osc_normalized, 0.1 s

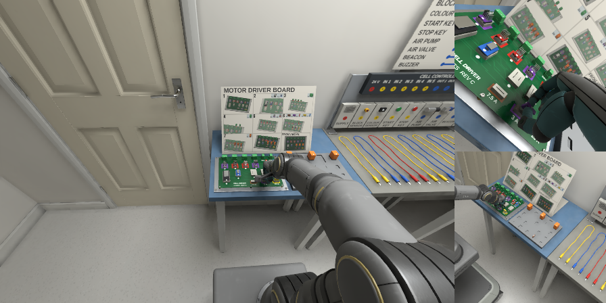R 428 -20 33, 0 0 -100, 100 -3 0, 0, tips 15 33 90, 16 46 92, 5 36 56. Base. Camera 23 153 550, 74 -5 -67, -6 -100 0

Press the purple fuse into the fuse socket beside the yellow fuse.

[0.000, -0.001, -0.012, -0.014, -0.002, -0.001, 0.99, 0.000, 0.000, 0.000, 0.000, 0.000, 0.000, 0.000, 0.000, 0.000, 0.000, 0.000, 0.000]
